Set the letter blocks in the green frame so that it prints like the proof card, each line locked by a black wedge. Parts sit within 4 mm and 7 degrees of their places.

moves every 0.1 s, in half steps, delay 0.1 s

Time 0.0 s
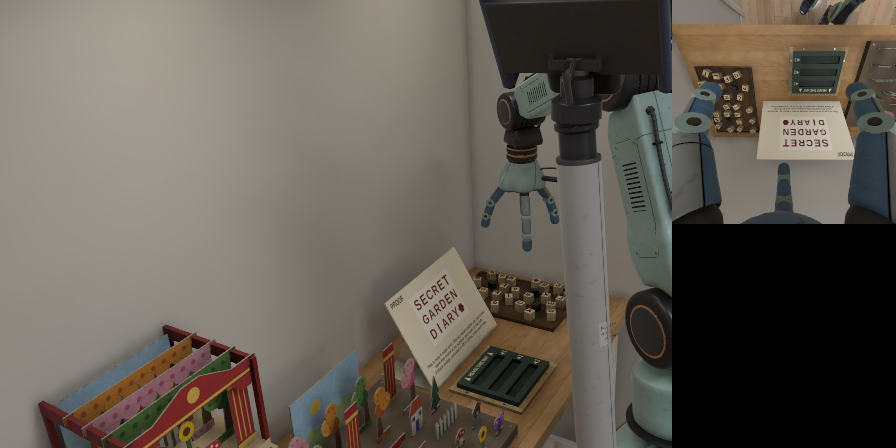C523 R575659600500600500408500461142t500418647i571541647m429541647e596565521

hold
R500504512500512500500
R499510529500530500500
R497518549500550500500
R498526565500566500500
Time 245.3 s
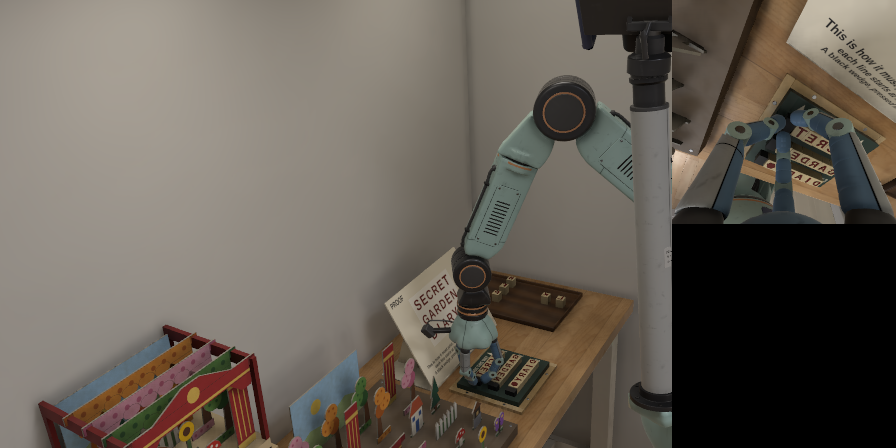C523 R543726569500600500558500582010t500495645i514508646m485508645e585587562

R500494500t500501500i498498499
R500496500t500501500
Rt500501500
Rt500502499i498499499m502499499
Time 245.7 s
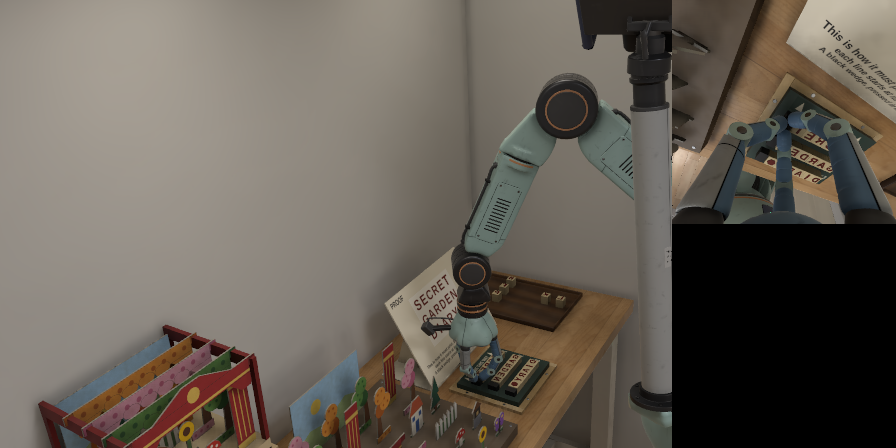C523 R543725569500600500558500582005t500496645i511507645m488507645e585586562

Rt500500501i499500501m501499501
Ri499500502
Ri499499502m501499502
Ri497498501m503498501
R500498500t500491500i503501500m499501500
R502490499t500478500i515509499m488507500
R503480501t500468500i525515499m477513500
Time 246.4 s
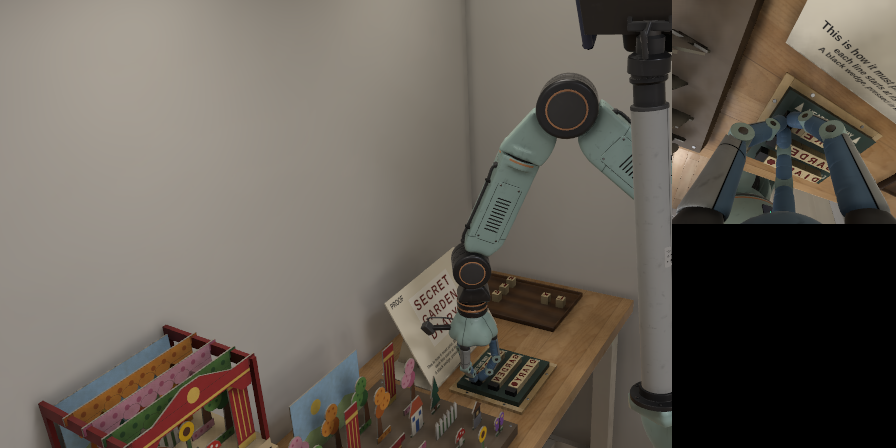C523 R543724569500600500558500582008t500491646i512506647m488507647e586586562

R515466509t500467501i531518500m469518500
R529450520t500466501i532519500m467519500
R535420530t500473500
R532400532t500483499
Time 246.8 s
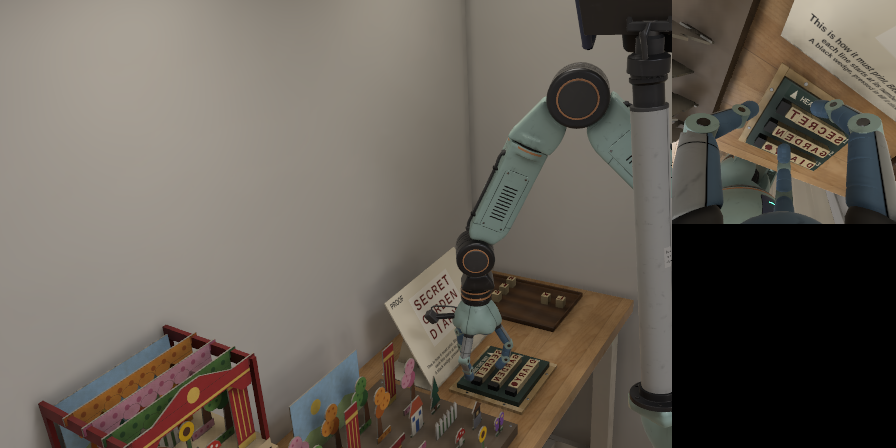C523 R547715572500600500557500582089t500449648i546527647m454527648e596577561

R514414522m495503499
R495438510
R489468502i501500500
R493488500
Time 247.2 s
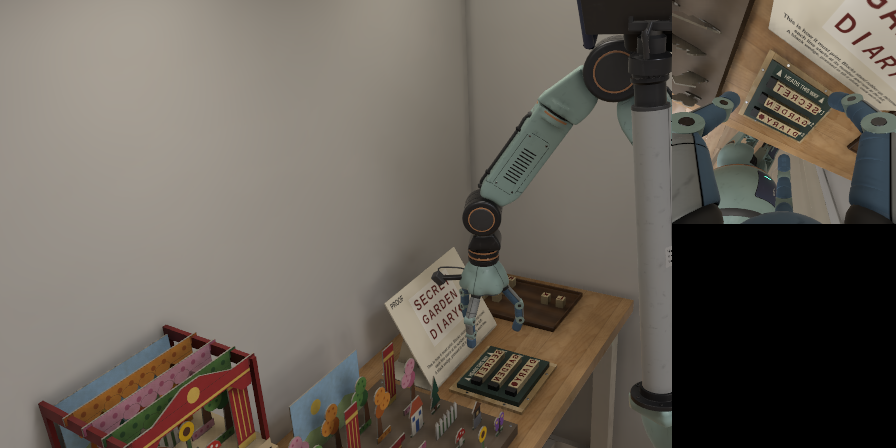C523 R549699576500600500558500582109t500437647i554532646m446531647e605571559

hold
hold
hold
hold
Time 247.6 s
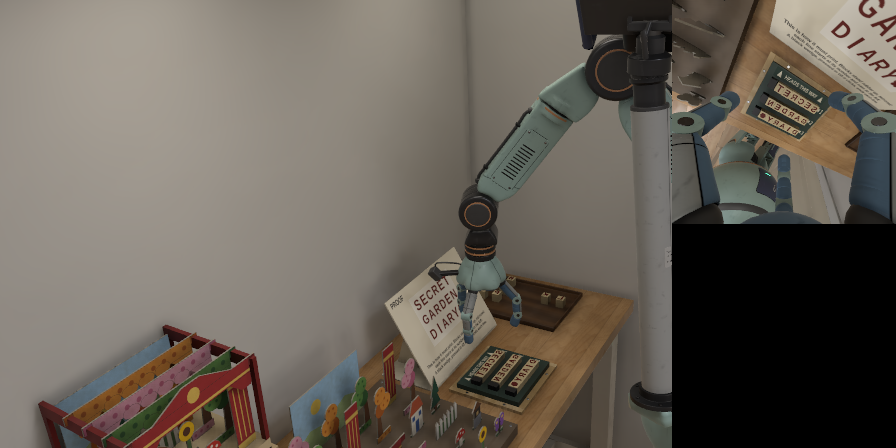C523 R549698576500600500558500582110t500437647i554531647m446531647e605571559

hold
hold
hold
hold
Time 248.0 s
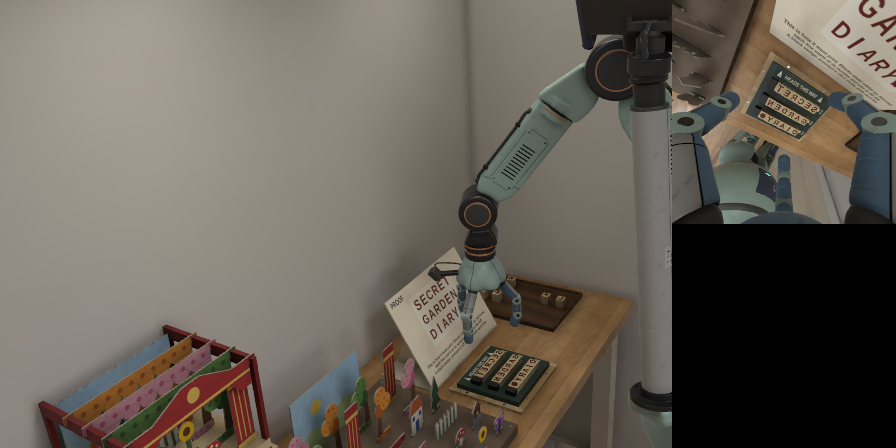C523 R549698576500600500558500582110t500437647i554531647m446531647e605571559

hold
hold
hold
hold
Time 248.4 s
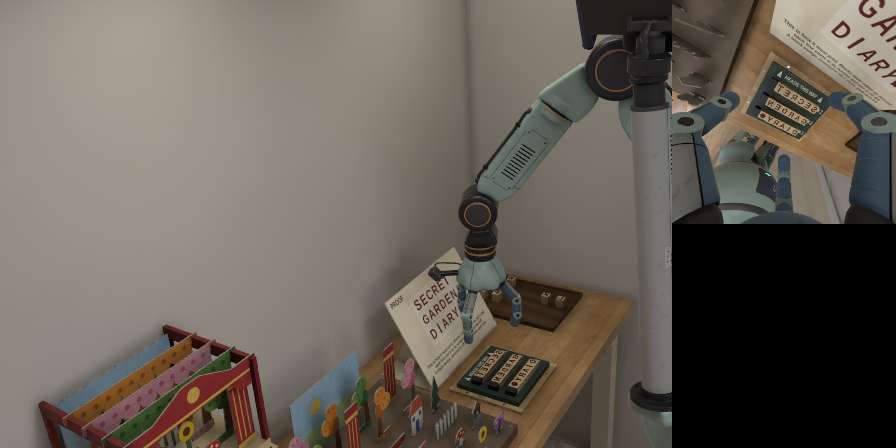C523 R549698576500600500558500582110t500437647i554531647m446531647e605571559

done
